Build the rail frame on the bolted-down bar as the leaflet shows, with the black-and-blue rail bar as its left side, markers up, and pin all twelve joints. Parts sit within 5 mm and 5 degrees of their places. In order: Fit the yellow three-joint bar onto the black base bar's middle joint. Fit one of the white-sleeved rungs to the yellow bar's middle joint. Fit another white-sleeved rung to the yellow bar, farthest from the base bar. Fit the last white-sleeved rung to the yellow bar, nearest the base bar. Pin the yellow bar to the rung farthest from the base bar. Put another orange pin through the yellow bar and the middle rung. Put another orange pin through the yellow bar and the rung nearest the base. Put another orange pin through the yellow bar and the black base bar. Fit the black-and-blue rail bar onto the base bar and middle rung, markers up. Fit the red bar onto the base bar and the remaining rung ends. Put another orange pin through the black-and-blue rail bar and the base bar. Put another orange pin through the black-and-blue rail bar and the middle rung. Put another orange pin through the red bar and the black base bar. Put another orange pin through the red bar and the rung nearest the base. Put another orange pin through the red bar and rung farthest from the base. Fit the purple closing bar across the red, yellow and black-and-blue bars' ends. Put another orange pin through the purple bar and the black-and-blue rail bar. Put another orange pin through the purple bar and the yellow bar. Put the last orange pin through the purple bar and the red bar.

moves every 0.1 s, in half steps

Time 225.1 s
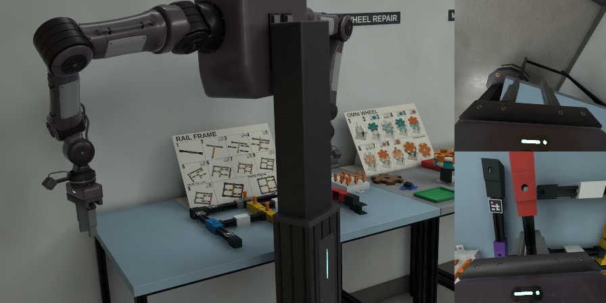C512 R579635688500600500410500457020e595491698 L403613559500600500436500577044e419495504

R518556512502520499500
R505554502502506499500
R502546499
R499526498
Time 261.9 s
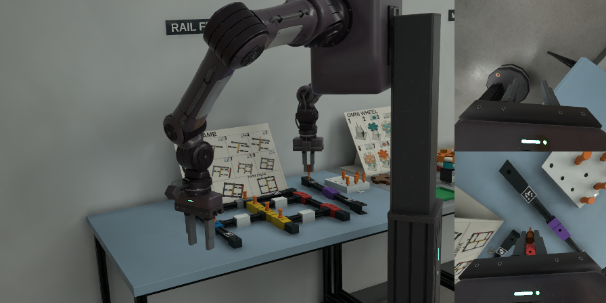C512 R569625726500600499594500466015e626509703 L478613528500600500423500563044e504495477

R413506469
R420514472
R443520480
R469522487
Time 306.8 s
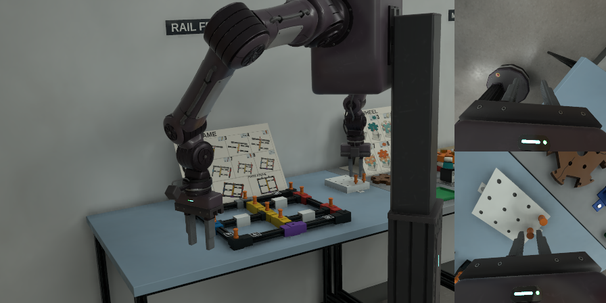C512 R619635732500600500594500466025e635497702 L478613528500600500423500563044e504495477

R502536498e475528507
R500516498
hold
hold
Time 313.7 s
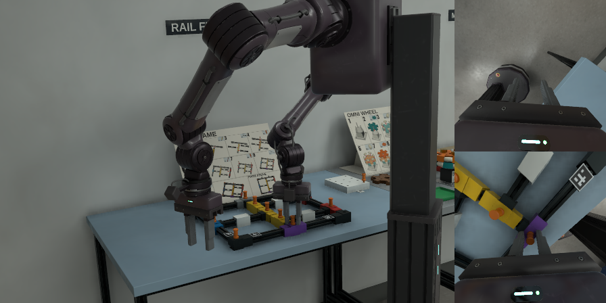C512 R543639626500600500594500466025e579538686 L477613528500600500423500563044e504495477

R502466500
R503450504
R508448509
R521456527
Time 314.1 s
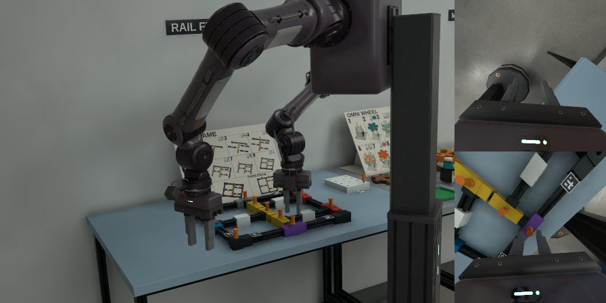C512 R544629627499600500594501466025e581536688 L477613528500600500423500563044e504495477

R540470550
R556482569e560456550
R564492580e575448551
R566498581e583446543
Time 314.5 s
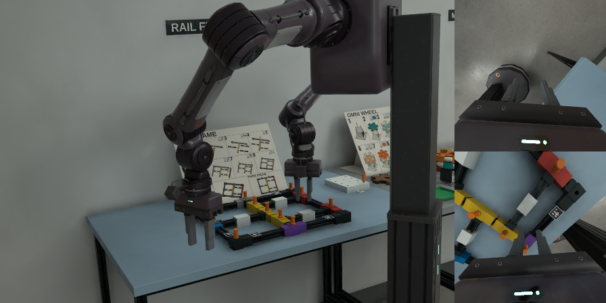C512 R556626643500600500594500466025e594526699 L478613528500600500423500563044e504495477

R566500581
R564500582
R568500583
R566500583
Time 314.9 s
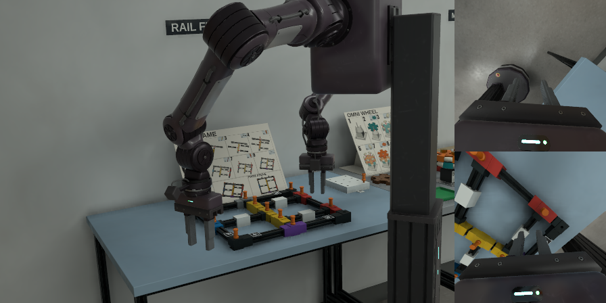C512 R570626661500600500594500466025e613514705 L478613528500600500423500563044e504495477

R566500583
R566500583
R566500583
R564498582
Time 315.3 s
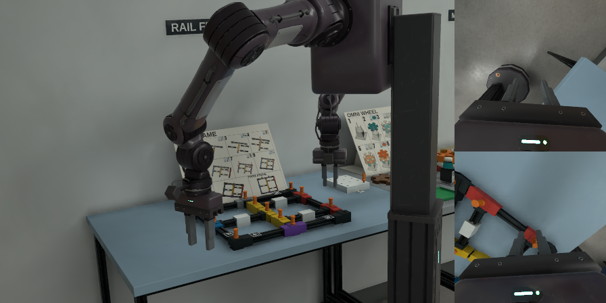C512 R584626680500600500594500466025e629501704 L478613528500600500423500563044e504495477

R564498582
R564500582
R566500581
R566498583
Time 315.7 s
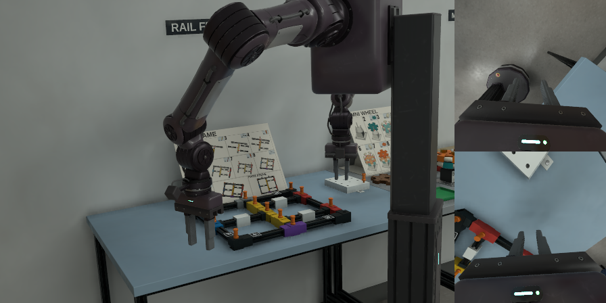C512 R598626698500600500594500466025e638492701 L478613528500600500423500563044e504495477

R566498581
R566500581
R564500582
R564500582
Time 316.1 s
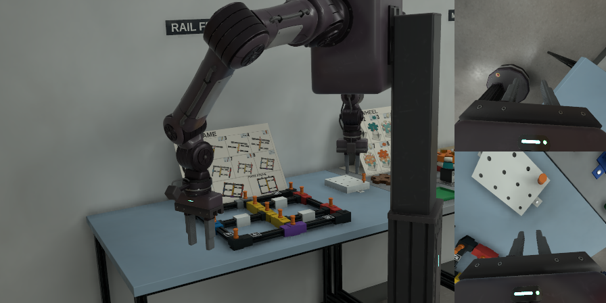C512 R613626717499600500594500466025e641488700 L478613528500600500423500563044e504495477

R564500582
R561504578
R558512571
R545524555
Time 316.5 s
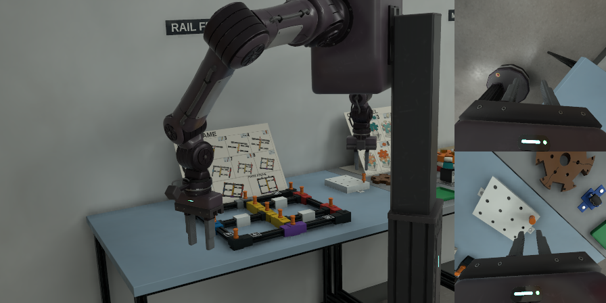C512 R626628733499600500594500466025e640490701 L478613528500600500423500563044e504495477

R526536532
R512546512
R502548502
R502534498
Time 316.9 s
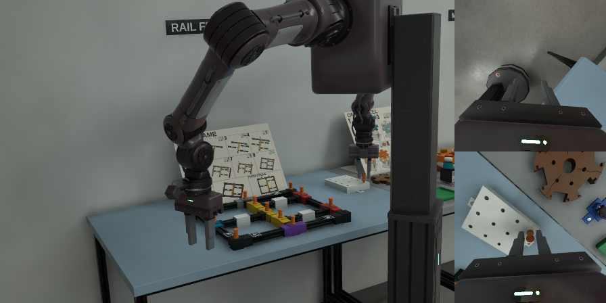C512 R628638736499600500594500466025e634499702 L478613528500600500423500563044e504495477

R502514498
R502502498
hold
hold
R500498498500500500475
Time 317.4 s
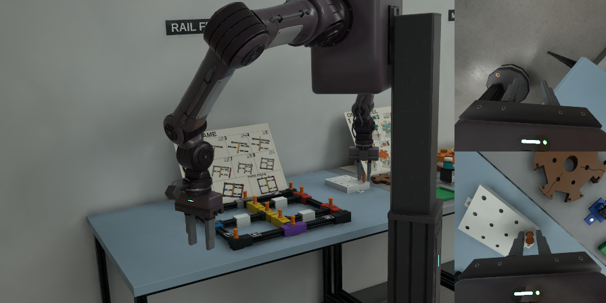C512 R628639736500600500594500466025e633501702 L478613528500600500423500563044e504495477

hold
hold
hold
hold
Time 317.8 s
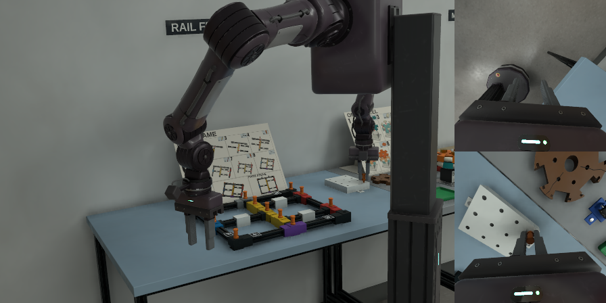C512 R628639736500600500594500466015e633501702 L478613528500600500423500563044e504495477

hold
R502486500
R502466500
R501452496
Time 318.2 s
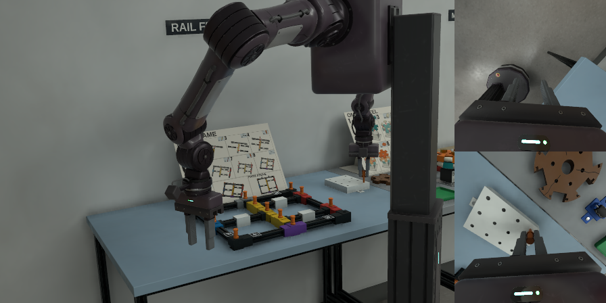C512 R628634736500600500594500466015e635498702 L478613528500600500423500563044e504495477

R498446490
R489450472
R477464443
R465478421
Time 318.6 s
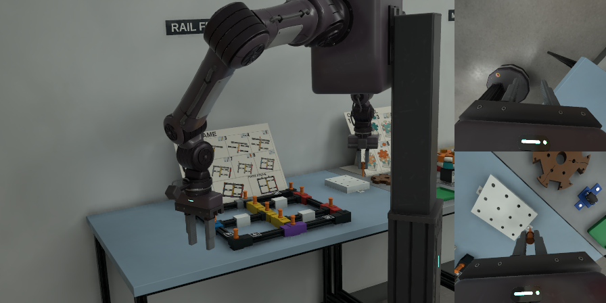C512 R624625728500600500594500466015e641488700 L478613528500600500423500563044e504495477

R458490408
R457498402
R457500402
R459498400
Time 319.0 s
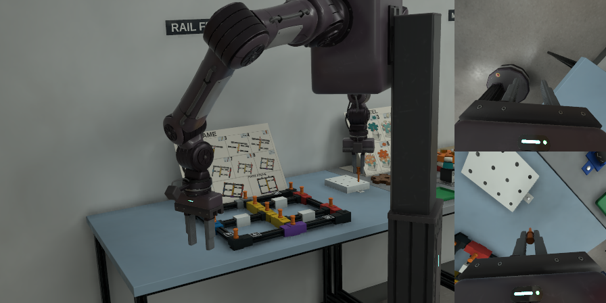C512 R614625707500600500594500466015e643485699 L478613528500600500423500563044e504495477

R459498400
R457500402
R457500402
R457500400
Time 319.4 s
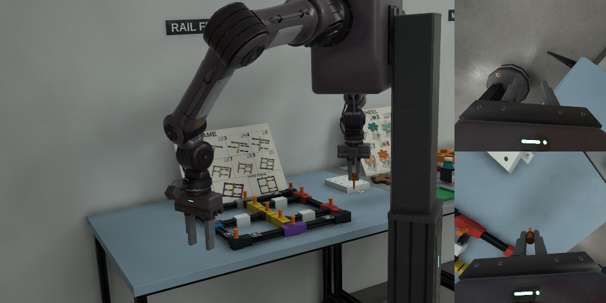C512 R605624685500600500594500466015e641488700 L478613528500600500423500563044e504495477

R457500402
R457500402
R459498402
R460502404e457560510
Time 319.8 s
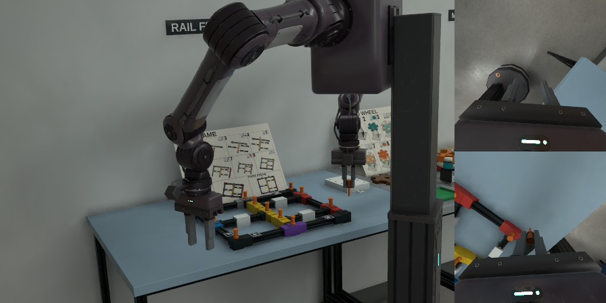C512 R595624663500600500594500466015e636498702 L478613528500600500423500563044e504495477

R458510406
R465516423
R482524446
R489522474
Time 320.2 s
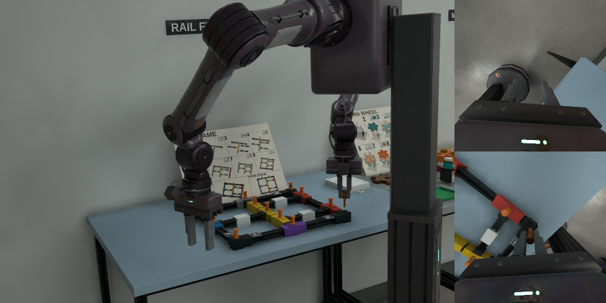C512 R588629649500600500594500466015e625512703 L477613528500600500423500563044e504495477

R498510490
hold
hold
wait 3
R500500502
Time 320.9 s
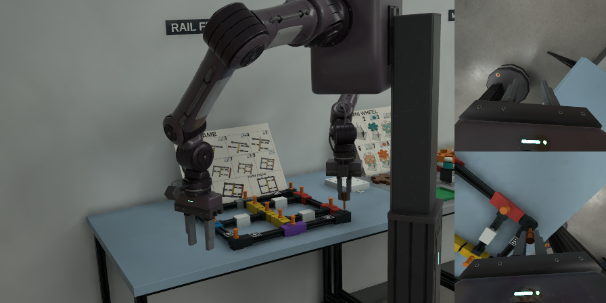C512 R588629648500600500594500466015e624514702 L478613528500600500423500563044e504495477

hold
R502500502
hold
hold
R504508499
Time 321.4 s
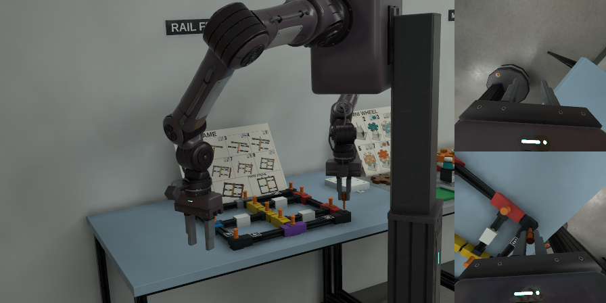C512 R588629648500600500594500466015e624514702 L478613528500600500423500563044e504495477

R504516497
R502520498
R502522500
R502526500
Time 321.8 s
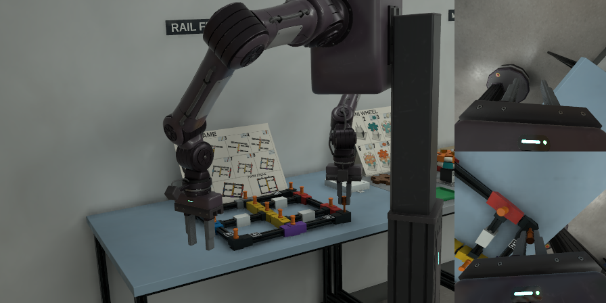C512 R588634648500600500594500466015e623516702 L478613528500600500423500563044e504495477

R502528500
R504526499
R502520500
R502510500
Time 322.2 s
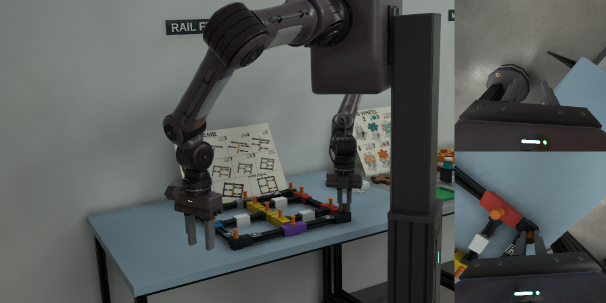C512 R588639648500600500594500466015e621520701 L478613528500600500423500563044e504495477

hold
hold
R502504500500500500510
hold
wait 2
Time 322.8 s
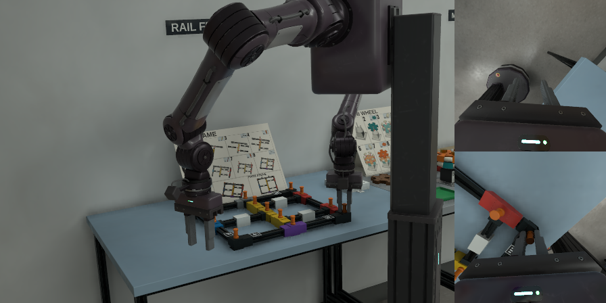C512 R588640648500600500594500466024e621520700 L478613528500600500423500563044e504495477

hold
hold
R502488500
R502466500
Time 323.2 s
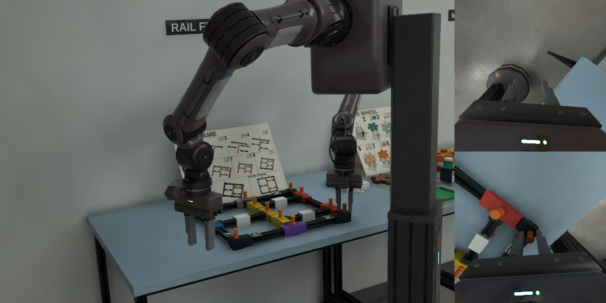C512 R588638648500600500594500466025e621520701 L478613528500600500423500563044e504495477

R501448506
R498442513
R492446534
R484454564
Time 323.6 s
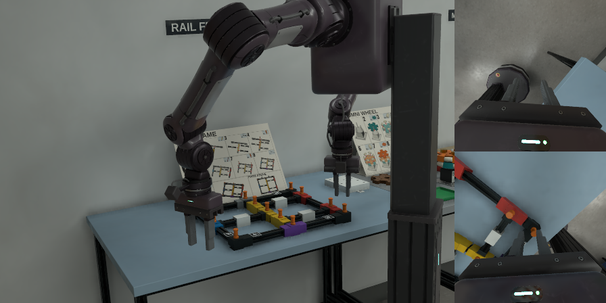C512 R587626653500600500594500466025e626511703 L478613528500600500423500563044e504495477

R476462588
R474470599
R474474602
R474474602
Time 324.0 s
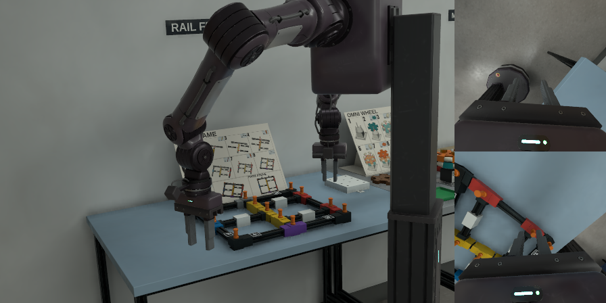C512 R581619675500600500594500466025e631500704 L478613528500600500423500563044e504495477

R474474602
R474476600
R476478588
R482482566
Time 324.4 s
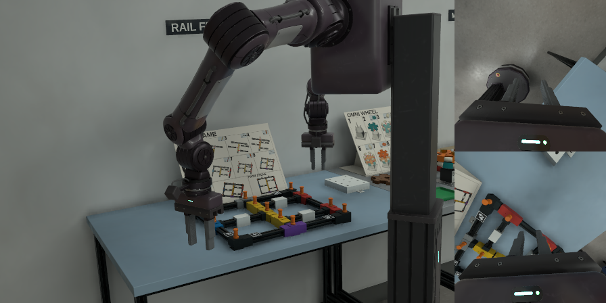C512 R575614696500600500594500466025e632496704 L478613528500600500423500563044e504495477

R491488538
R497494515
hold
hold
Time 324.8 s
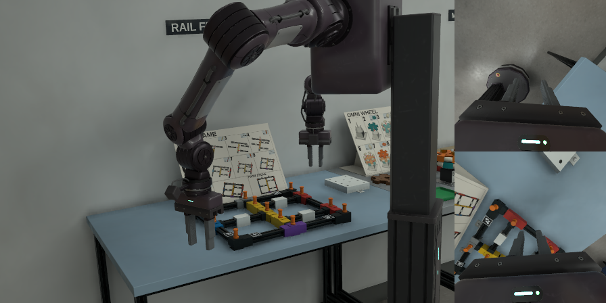C512 R574613699500600500594500466025e632496704 L478613528500600500423500563044e504495477

hold
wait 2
R504502497
hold
hold
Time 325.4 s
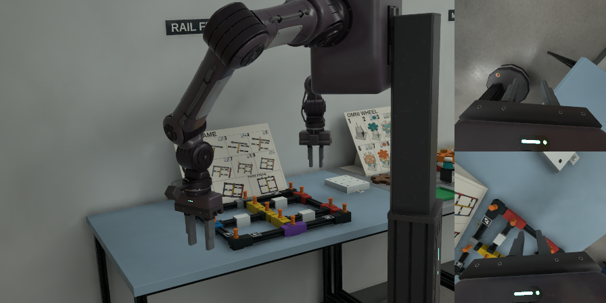C512 R574613699500600500594500466025e632496704 L478613528500600500423500563044e504495477

hold
hold
R500498500
hold
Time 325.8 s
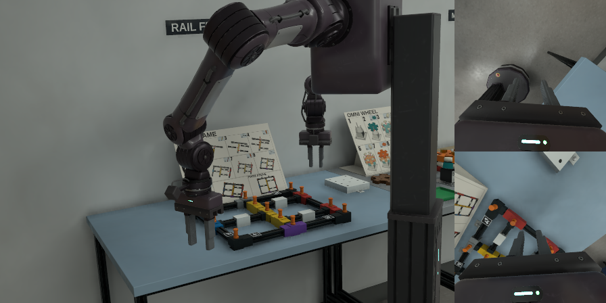C512 R574613699500600500594500466025e632496704 L478613528500600500423500563044e504495477

hold
hold
hold
hold
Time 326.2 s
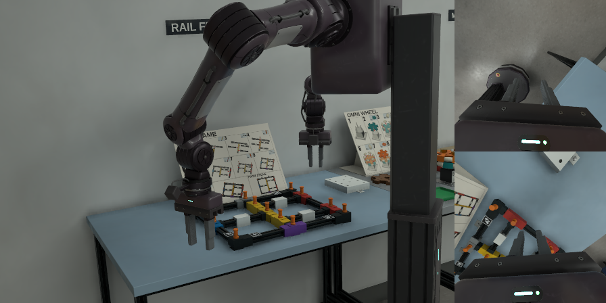C512 R574613699500600500594500466025e632496704 L478613528500600500423500563044e504495477

done
